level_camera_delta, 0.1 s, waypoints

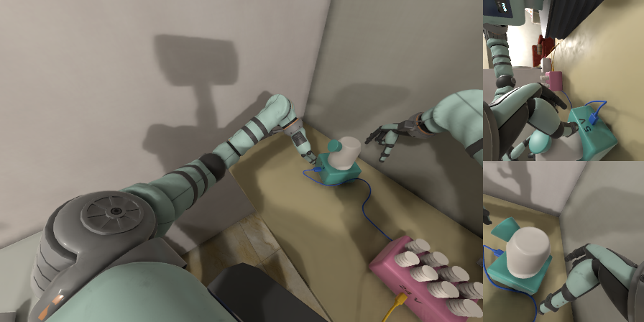R 394 400 367, -22 97 -13, 11 16 98, 58, tips 13 -9 104, 13 87 104, 6 37 62. L 208 435 381, 61 79 8, -13 0 99, 18, tips 13 -18 104, 13 -61 105, 5 -37 62. Base. Head 35 42. Camera 1348, -6 75 66, 100 8 0

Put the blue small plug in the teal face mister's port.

R498434499500501500500t500500500i500500500m500500499 L478466486500499500501t500501500i500500500m500499499 B500500501 E500500
